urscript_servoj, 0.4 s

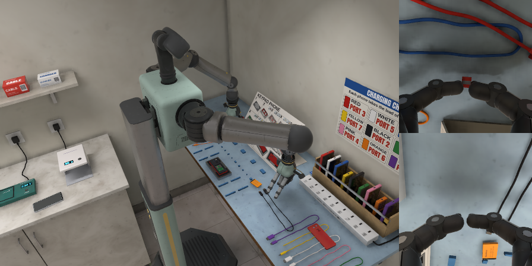R joints 92 50 -124 107 -58 -8 -50, 456 -287 925, 0 1 -100, -97 -25 0, 2, tips 0 -11 129, 23 103 129, 0 9 130, -23 103 129. L joints 83 44 -122 80 -53 -1 -48, 543 350 868, 2 1 -100, 100 7 2, 5, tips 0 13 129, 23 -91 138, 0 -10 130, -23 -93 136. Torso joints 882. Base. Camera -286 -1141 2066, 29 75 -59, 90 -43 -10
servoj([1.6019, 0.8679, -2.1635, 1.8671, -1.0116, -0.1348, -0.8690]) # right
rq_move(250) # right
set_thumb([0.000, -0.011, 0.129]) # right
set_index([0.023, 0.103, 0.129]) # right
set_middle([0.000, 0.009, 0.130]) # right
set_ring([-0.023, 0.103, 0.129]) # right
servoj([1.4491, 0.7660, -2.1216, 1.3961, -0.9208, -0.0090, -0.8441]) # left
rq_move(244) # left
set_thumb([0.000, 0.013, 0.129]) # left
set_index([0.023, -0.091, 0.138]) # left
set_middle([0.000, -0.010, 0.130]) # left
set_ring([-0.023, -0.093, 0.136]) # left
set_torso([0.882])
set_base([0.000, 0.000, 0.0000])

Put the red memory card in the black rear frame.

servoj([1.6018, 0.8690, -2.1637, 1.8690, -1.0113, -0.1361, -0.8688]) # right
rq_move(248) # right
servoj([1.4811, 0.7939, -2.1083, 1.4840, -0.9581, -0.0396, -0.8023]) # left
rq_move(252) # left
set_thumb([0.000, 0.012, 0.128]) # left
set_middle([0.000, -0.008, 0.129]) # left
set_ring([-0.023, -0.091, 0.138]) # left
set_base([0.000, 0.000, 0.0002])
